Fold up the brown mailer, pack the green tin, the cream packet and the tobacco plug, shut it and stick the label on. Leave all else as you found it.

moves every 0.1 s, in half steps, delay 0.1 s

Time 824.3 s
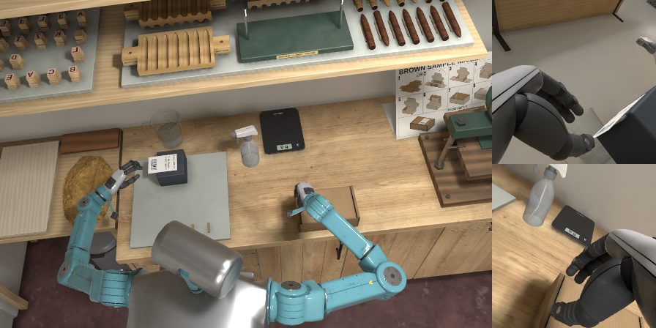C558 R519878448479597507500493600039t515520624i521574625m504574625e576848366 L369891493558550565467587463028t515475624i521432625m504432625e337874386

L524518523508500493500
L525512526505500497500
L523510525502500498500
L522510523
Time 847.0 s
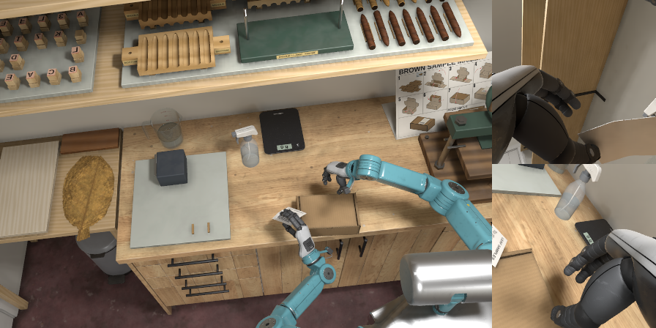C558 R546869459490598485439506579028t514525624i523568628m503567626e632847431 L508877432436511576500599485052t515488624i522420625m504421625e495877336

R422478490488490508500t501492500i499509498m500510499 L511498506522512494500
R429492489491492506500t500485500i499514498m500515499 L513498507522512494500t499500501
R448498493495494505500t501484500i499516499m501516500 L513498507522512494500
R470500496497496503500t501483500i500517500m501517500 L513498505520512494500
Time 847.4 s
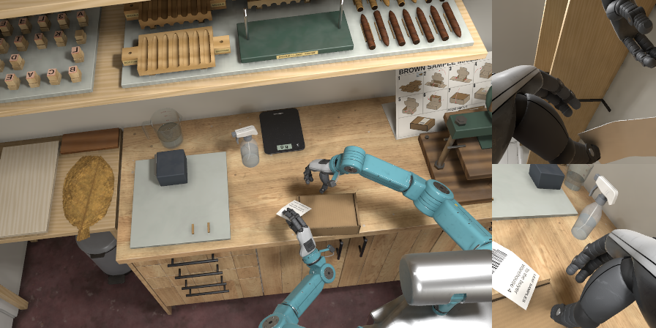C558 R531866457487596477433509574054t514513624i521582626m504582625e619842427 L510876433443502582503600500052t515488625i522420625m504421625e498878338

Rt501483500i500517500m501517500 L511498506520512494500t500499500
R498500500t500483500i500514500m500517500 L511498506520512494500
L509500506517510496500
Rt500493499i500506499 L509500504515508497500
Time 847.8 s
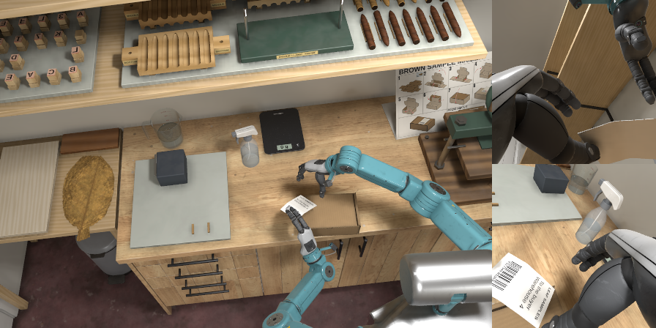C558 R530866457487596477433509574095t515492624i521601626m504602626e618841427 L513875435450492586508599514051t515487625i522420625m504421625e501879340

Ri500503499 L505500503511506498500t501500499
Rt500499500 L503500503505502497500
R500500500
L500500500500500500500t500501500
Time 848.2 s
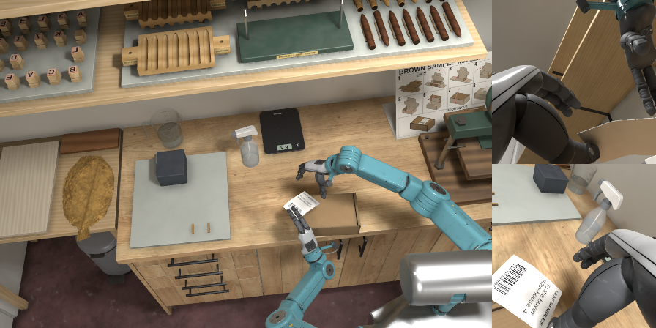C558 R530866457487596477433509574096t515489623i521604625m504604626e618841427 L514875435452489587510598518051t515487624i522420625m504421625e502880341

hold
hold
hold
hold
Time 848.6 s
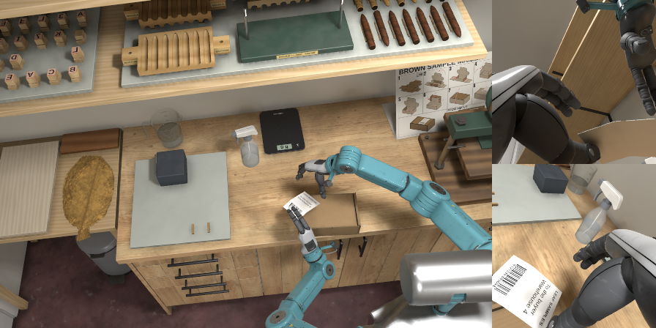C558 R530866457487596477433509574096t515489624i521604625m504604626e618841427 L514875435452488587510598519052t515488624i522420625m504421625e502880341

R497504497500500502500
R491512492497500503500
R485522485495500503500
R480530479495498505500
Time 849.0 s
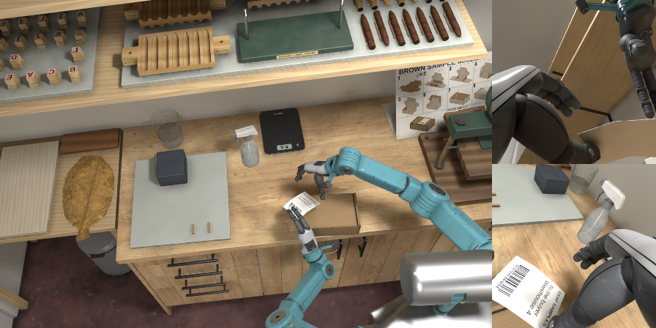C558 R528868455485596475433509573096t515489624i521604625m504604626e617843426 L514875435452488587510598518052t515488624i522420625m504421625e502880341

R478536477495498505500
R478538477495498505500t500502501i500498501m500499500
R483536482495500503500t500504501i500496501
R488532487498500502500t500502501
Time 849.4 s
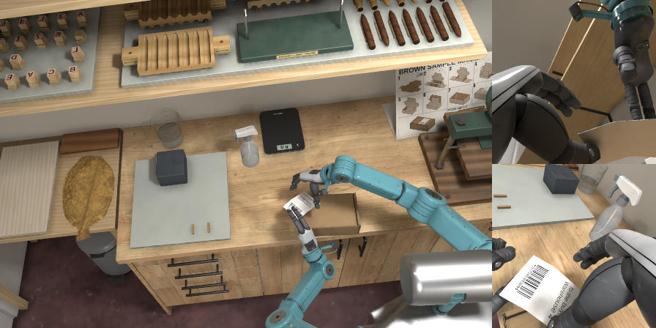C558 R524876451482594471432509572096t515492624i521602625m504603626e616848424 L514875435452488587510598518052t515488624i522420625m504421625e502880341

R494528491t500503501
R496526491t500508502i500496501m500498500 Lt500500501
R497520493t500503500i500498500m500496500
R497512497
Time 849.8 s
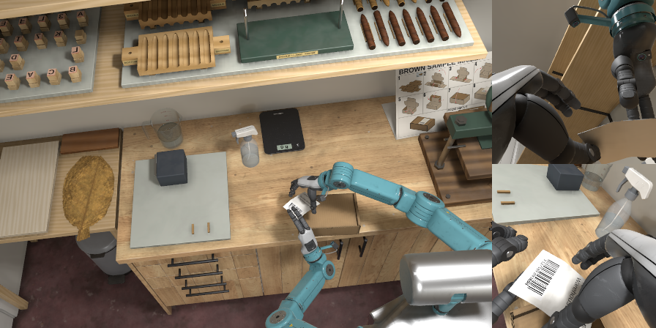C558 R523881449482594471432509572087t515498626i521598626m504601626e616851423 L514875435452488587510598518052t515488625i522420625m504421625e502880341

R498504500t500503500i500497500m500499500 Lt500499500
R500502500t500498499i500501499m500499499
Rt500504501i500498501m500498500
Rt500497499i500502499m500499500
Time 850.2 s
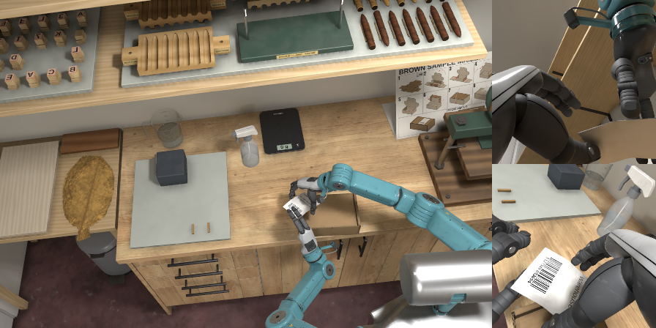C558 R523882449482594471431509572085t515497625i521597626m504599625e616851422 L514875435452488587510598518052t515487625i522420625m504421625e502880341

Lt500500499
Ri500502499
Rt500499500i500499500
R498500502t500505501i500496501m500498500 Lt500501500
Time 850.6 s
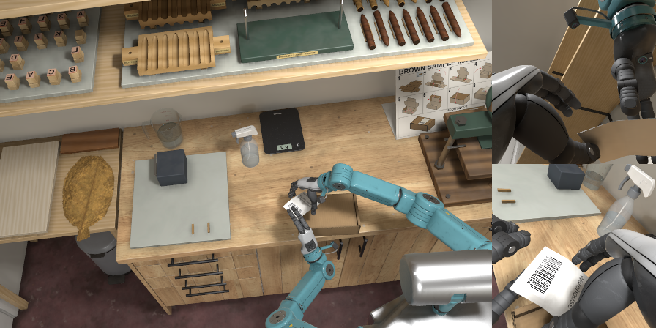C558 R523882449482594471431509572088t515495624i521598625m504598625e616851422 L514875435452488587510598518051t515487624i522420625m504421625e502880341

R495500503t500503500i500497500
Rt500504500i500495500m500495500
Rt500503500m500495500
Rt500504500i500495500m500495500
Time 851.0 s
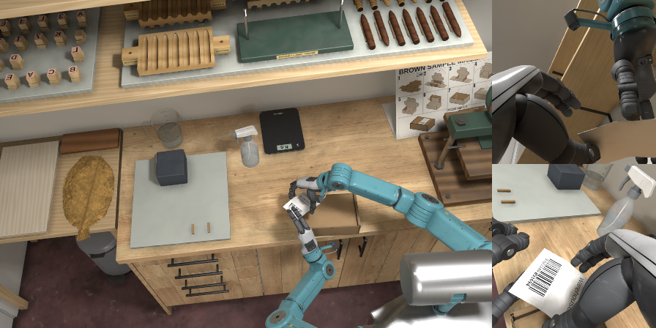C558 R522882449482594471431509572077t515500625i521592625m504593625e615851422 L514875435452488587510598518052t515488624i522420625m504421625e502880341

Ri500495500m500495500
Rt500503500i500495500m500495500
Rt500503500i500495500m500495500
Rt500503500i500495500m500495500
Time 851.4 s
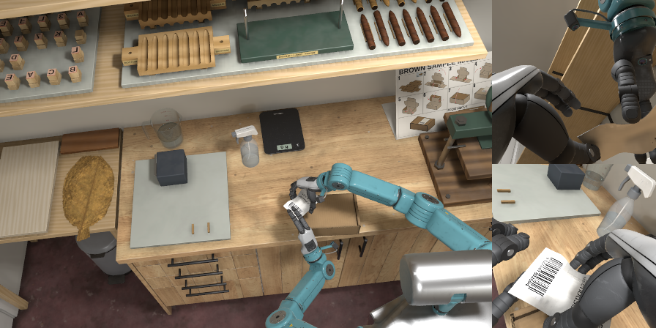C558 R522882449482594471431509572067t515504625i521585625m504587625e615851422 L514875435452488587510598518052t515488624i522420625m504421625e502880341

Rt500503500i500495500m500495500
Rt500503500i500495500m500495500
Rt500503500i500495500m500495500
Rt500503500i500495500m500495500
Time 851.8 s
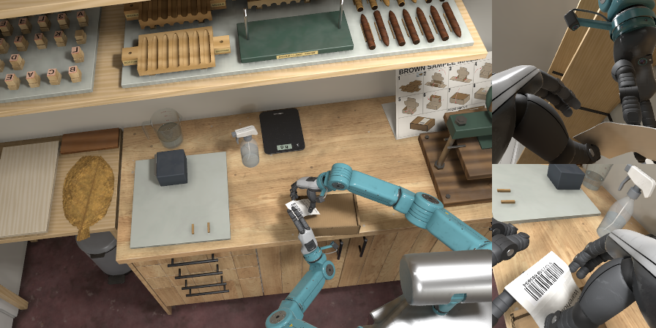C558 R522882449482594471432509572059t515507625i521580625m504582625e615851422 L514875435452488587510598518052t515488624i522420625m504421625e502880341

Rt500504500i500495500m500495500
Ri500495500m500495500 Lt500499500
Rt500504500i500495500m500495500
Rt500504500i500495500m500495500
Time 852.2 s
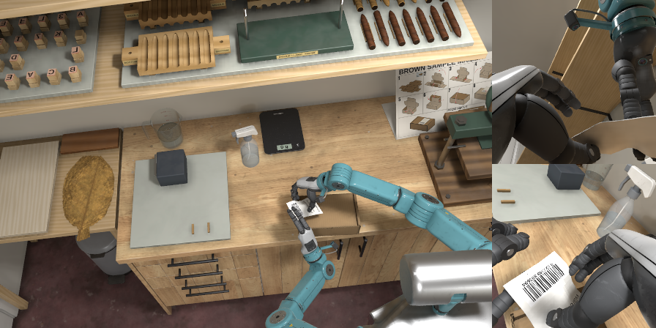C558 R522882449482594471432509572048t516511625i521574625m504575625e615851422 L514875435452488587510598518052t515488624i522420625m504421625e502880341

Rt500504500i500495500m500495500
Rt500505500i500495500m500495500
Rt500505500i500495500m500495500
Rt500506500i500495500m500495500 Lt500500501
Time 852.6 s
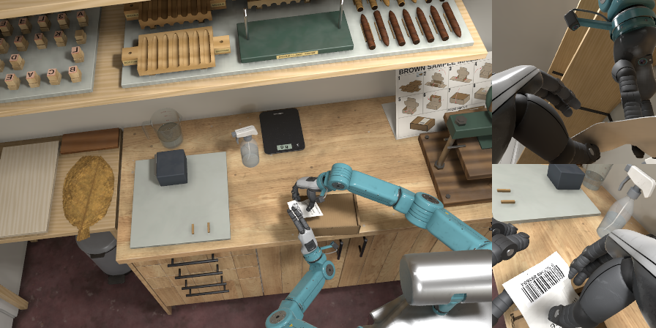C558 R522882449482594471432509572035t516517625i521567626m504568625e615851422 L514875435452488587510598518052t515487624i522420625m504421625e502880341

Rt500506500i500495500m500495500
Rt500506500i500494500m500495500
Rt500506500i500494500m500495500
Rt499506500i500494500m500495500
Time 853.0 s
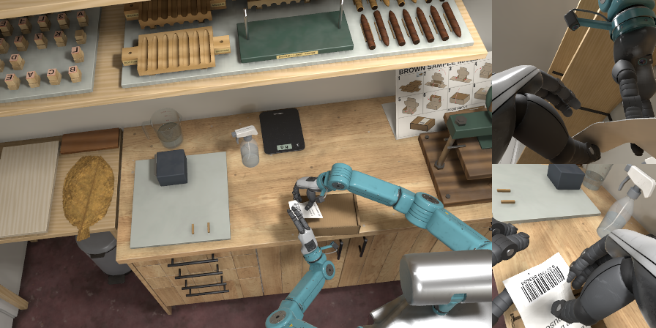C558 R522882449482594471432509572023t516524625i521561626m505563626e615851422 L514875435452488587510598518052t515487625i522420625m504421625e502880341

Rt499506500i500494500m500495500 Lt500500499
Rt500506500i500494500m500495500
Rt500506500i500494500m500494500
Rt500507500i500495500m500494500
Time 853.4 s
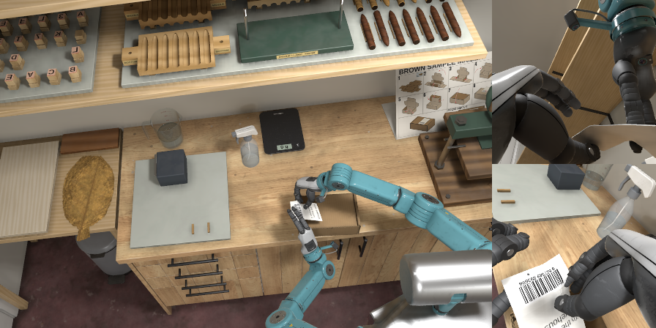C558 R522882449482594471431509572009t515531625i521554626m505556626e615851422 L514875435452488587510598518052t515487624i522420625m504421625e502880341

Rt500507499m500494499
Rt500507499
Rt500506500
Lt500501500
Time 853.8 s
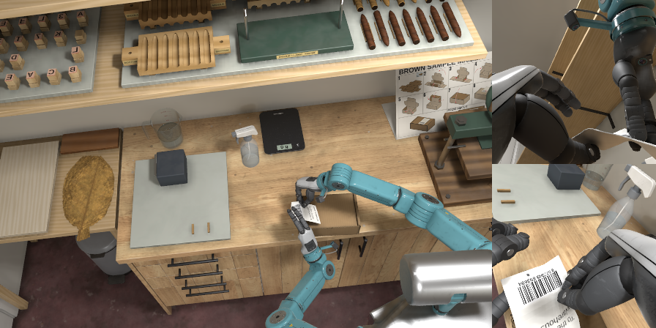C558 R522882449482594471431509572000t515539625i521551626m505551625e615851422 L514875435452488587510598518052t515487624i522420625m504421625e502880341

Rt500505500
Rt500504499i500497499m500499500
Rt500505498i500496498m500498500
hold
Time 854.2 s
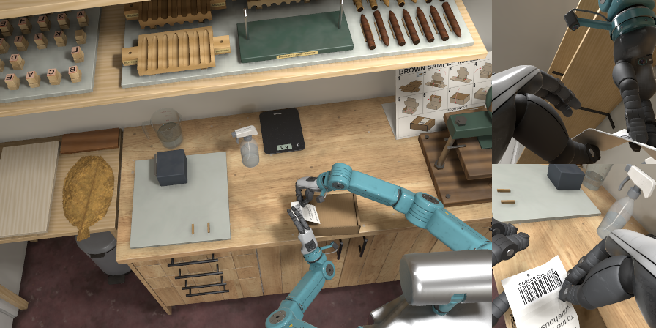C558 R522882449482594471432509572000t515541625i521551626m505550625e615851422 L514875435452488587510598518052t515488624i522420625m504421625e502880341

hold
Rt501505498
hold
Ri499496499 Lt500499500
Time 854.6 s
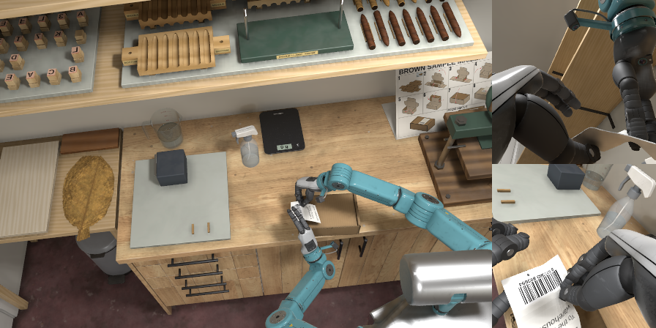C558 R522882449482594471431509572000t515541624i522551625m505550625e615851422 L514875435452488587510598518052t515488624i522420625m504421625e502880341

hold
hold
R500498502t501502499i500498499m500501500
R499492506t500492501i501511502m499512502
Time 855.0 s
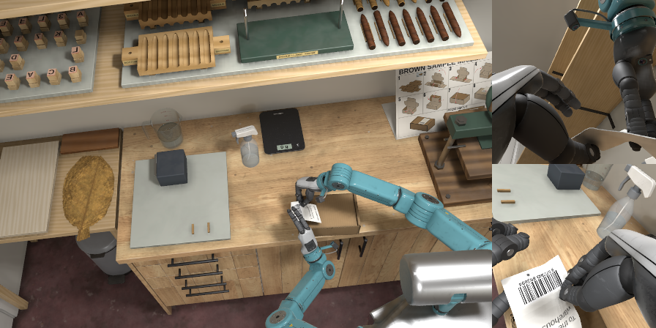C558 R522882449482594471432509572000t515541624i521551626m504550625e615851422 L514875435452488587510598518052t515488624i522420625m504421625e502880341

R498484510t500481501i501517501m499521501
R499478512t500496501i500508500m500505500
R508474510504508499500t500499500m500501499
R520470504511516498500t500498499i499503499m500502499
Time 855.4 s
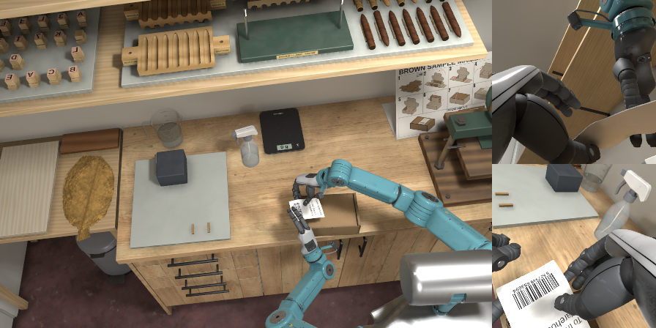C558 R522877451482594472433509574014t515532625i522562626m504561626e614848423 L514875435452488587510598518052t515488624i522420625m504421625e502880341

R531472496513522497500t500489499i500510499m500511499e535502518
R539474488515524497500t500484500i500516500m500513500 Lt499500501
R540474486517524497500t500482500i500518500m500515500
R535478487515524499500t500482500i500518500m500517500
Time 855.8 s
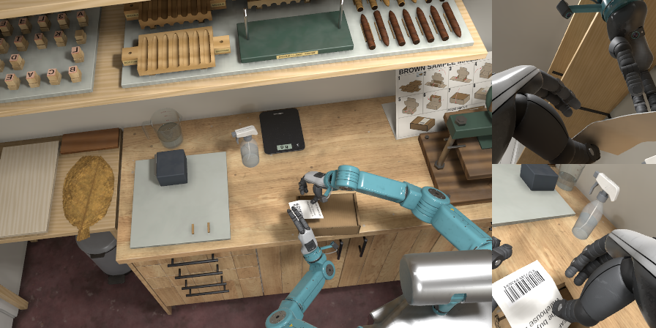C558 R530872450480597487447500584044t515517625i521577626m504575625e621849426 L514875435452488587510598518052t515488625i522420625m504421625e502880341

R527484489511518498500t500482500i500517500m500518500
R518490494507510497500t501484501i500517500m500520500
R507496497502504498500t501486500i500513500m500518500 Lt501500499
Rt500489499
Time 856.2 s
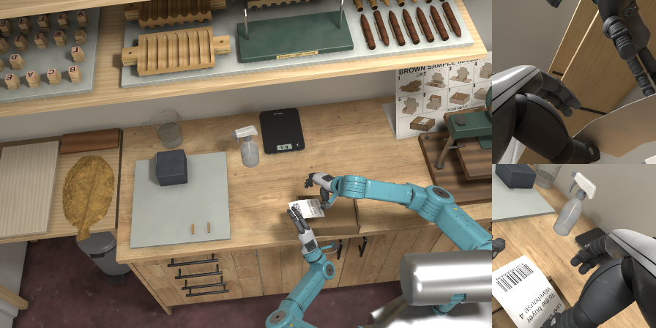C558 R534869449479598494455496589093t516494625i521601626m504602626e624850427 L514875435452488587510598519052t515487625i522420625m504421625e502880341

R500500500i500504499
hold
hold
hold
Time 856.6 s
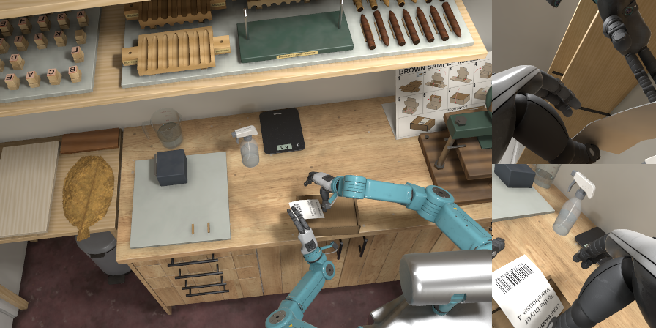C558 R534869449480598494455496589096t515490624i521604625m504605625e624850427 L514875435452488587510598518052t515488624i522420625m504421625e502880341

R498506498498504500500
R495512493496510499500
R491522486494520501500
R488530481492526500500
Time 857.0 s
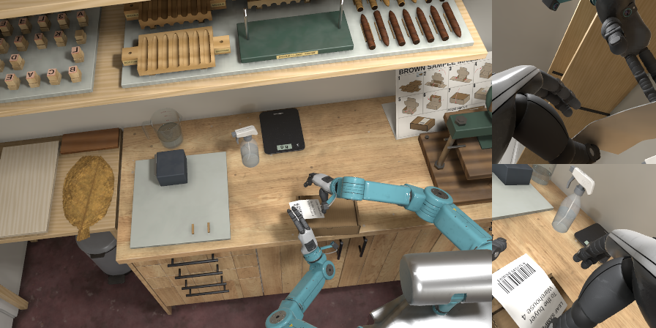C558 R532872447479597492464499593096t515489623i521604625m504605625e622851426 L514875435452488587510598518052t515488624i522420625m504421625e502880341

R486538481492526500500
R487540483494522501500
R488542487496514501500
R489542494
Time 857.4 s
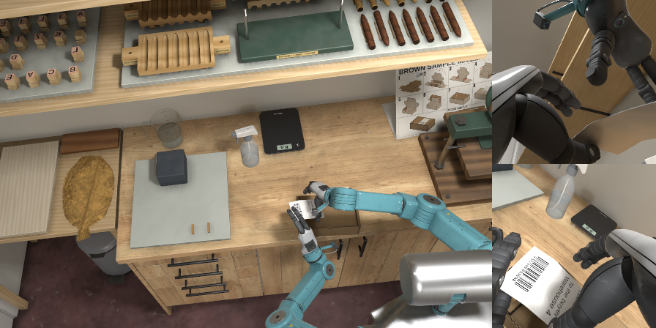C558 R530880444477597491476503597096t515489623i521604625m504605625e617855422 L514875435452488587510598518052t515488624i522420625m504421625e502880341

R491538496
R493530496
R497520497
R498512500
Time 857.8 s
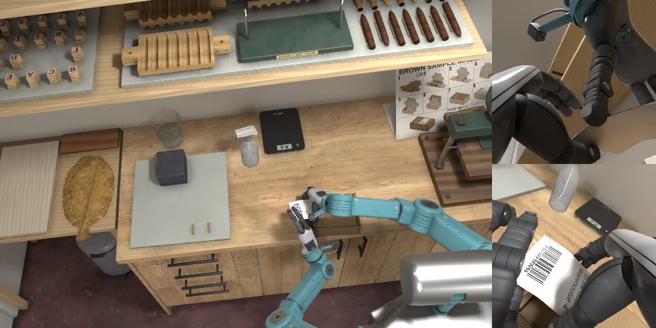C558 R528886443477597491477503597096t515489623i521604625m504605625e617858420 L514875435452488587510598518052t515488624i522420625m504421625e502880341

hold
R500502500
Rt500506501i500495501m500498500
Rt500508501i500493501m500496500
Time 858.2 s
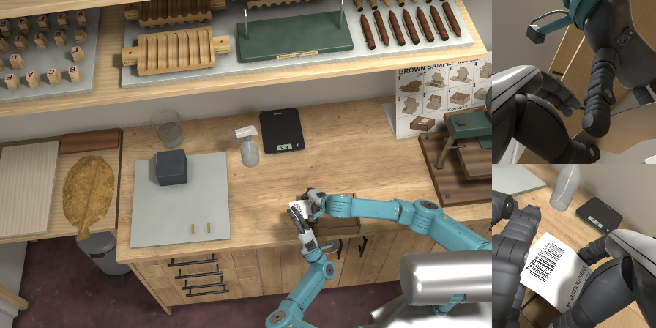C558 R528887443477597491476503597096t515491624i521602625m504604625e617858420 L514875435452488587510598518052t515488624i522420625m504421625e502880341

Rm500495500 Lt500501501
Rt500504500i500497500m500495500
Rm500495500
Ri500501500m501500500
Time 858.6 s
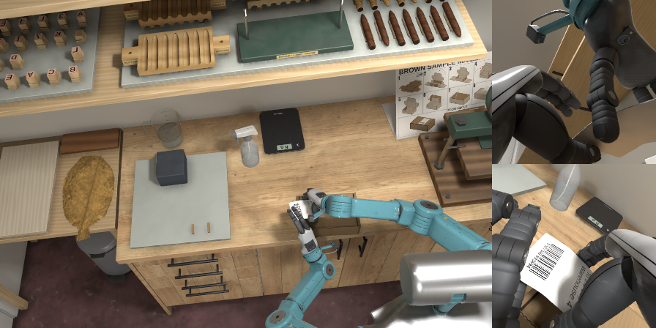C558 R528887443477597491476503597083t515498624i521596626m504597625e617858420 L514875435452488587510598518053t515489625i522420625m504421625e502880341

Rt500506501i500497500m500499500 Lt500499500
Rt500502500i500499500m500498500 Lt500499499
Rt500502500i500497500m500495500
Ri500498500m500495500
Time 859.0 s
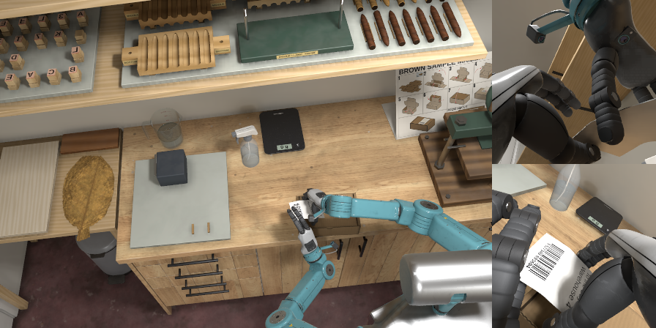C558 R528887443477597491476503597079t515501625i521594626m504595625e617858420 L514875435452488587510598518052t515488624i522420625m504421625e502880341

Rt500508500i500495500m500498500
Rt499500500i500500499m500499500
Rt500504500i500499500m500498500
Rt500496500i500501500m500499500
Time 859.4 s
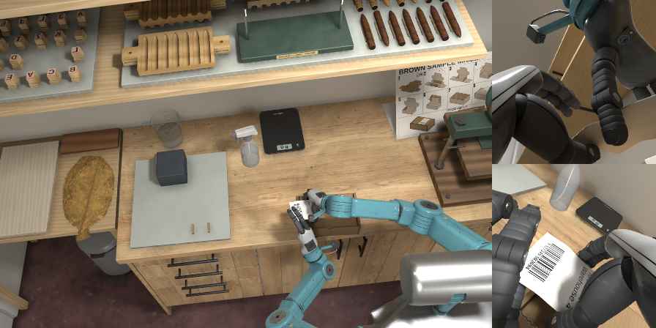C558 R528887443477597491476503597073t515504625i521592625m504593625e617858420 L514875435452488587510598518052t515488624i522420625m504421625e502880341

hold
hold
hold
hold
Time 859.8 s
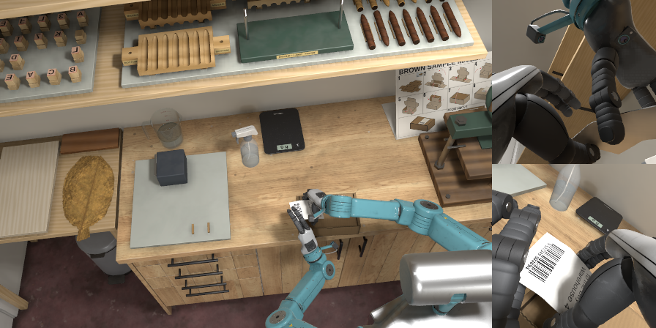C558 R528887443477597491476503597075t515502625i521592626m504592625e617858420 L514875435452488587510598518052t515488624i522420625m504421625e502880341

R503500503500494500500 L504500499
R507500506500490500500 L508500500e503496507
R510500508500488500500 L512500501
R511500506500486500500 L514500501
